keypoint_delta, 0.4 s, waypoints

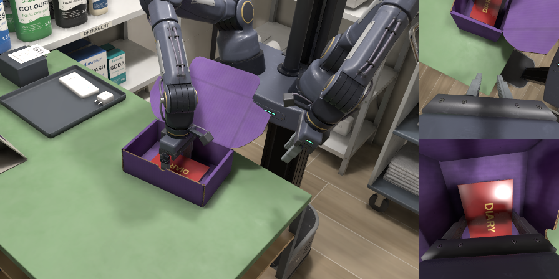R -19 863 943, 0 100 0, -48 0 -88, 100. L 257 734 881, -33 93 18, 26 -9 96, 34. Base. Camera 881, 5 63 78, 100 -8 0

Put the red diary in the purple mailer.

R500501500506500510496500492 L500500500500500500500500500 B500500500
